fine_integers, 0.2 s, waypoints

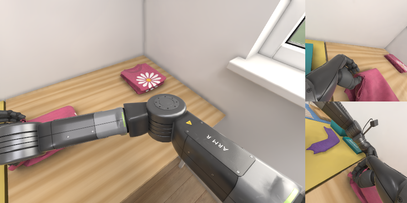R 372 354 53, -2 25 -97, 57 80 19, 0, tips 15 43 122, 22 55 126, 4 55 124, -13 51 122, -28 52 110. L 529 408 53, 19 -87 -46, -96 -26 9, 15, tips 15 -33 124, 21 -62 125, 4 -63 125, -13 -63 122, -28 -64 109. Base. Camera 163 -11 479, 67 -15 -73, -18 -98 3
37215,35361,5287,-8948,-28922,-3553,0,1500,4340,12234,2184,5541,12562,437,5517,12448,-1287,5059,12170,-2785,5213,10965,52867,40777,5281,17964,-13087,10035,1453,1491,-3290,12381,2083,-6200,12497,415,-6287,12501,-1252,-6303,12180,-2793,-6432,10924,0,0,0

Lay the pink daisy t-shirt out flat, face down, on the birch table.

37260,35422,5327,-8935,-28936,-3391,0,1663,5554,11694,2047,4295,12070,455,5173,12302,-1287,5139,12169,-2778,5208,10965,52619,41586,5615,17913,-13024,10071,2885,1479,-2508,12456,2088,-6875,12552,414,-6895,12531,-1253,-6992,12181,-2795,-7179,10927,15,-13,-3
